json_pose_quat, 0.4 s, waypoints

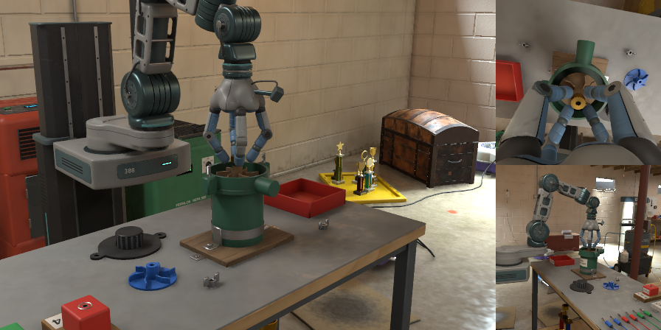R 558 33 196, 0 0 -100, -53 -85 0, 33, tips 0 -26 157, 26 0 157, 0 26 158, -26 0 158. Base. Camera 1438 -670 486, -74 62 -27, 64 77 0
{"arm": {"position": [0.558, 0.033, 0.196], "rotation": [0.001, 0.962, -0.274, 0.001], "gripper": 0.033, "thumb": [0.000, -0.026, 0.157], "index": [0.026, 0.000, 0.157], "middle": [0.000, 0.026, 0.158], "ring": [-0.026, 0.000, 0.158]}, "base": [0.000, 0.000, 0.000]}

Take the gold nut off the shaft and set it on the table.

{"arm": {"position": [0.558, 0.033, 0.197], "rotation": [0.001, 0.962, -0.272, 0.001], "gripper": 0.007, "thumb": [0.000, -0.015, 0.155], "index": [0.012, 0.000, 0.154], "middle": [0.000, 0.014, 0.154], "ring": [-0.013, 0.000, 0.154]}}
